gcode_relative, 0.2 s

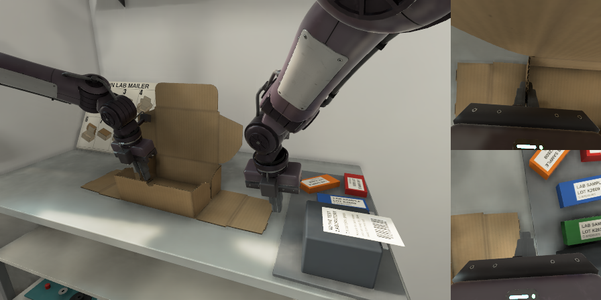R 499 -290 809, 35 -5 -94, 6 -100 8, 0. L 484 102 809, 31 2 -95, 6 -100 0, 2. Base. Camera -5 -414 1123, 84 43 -33, 46 -89 0

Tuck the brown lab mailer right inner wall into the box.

T1 G91 G1 X1.7 Y0.6 Z-10.6
T2 G91 G1 X0.3 Y0.2 Z-0.2 A0.0 B0.0 C0.0 S0.0
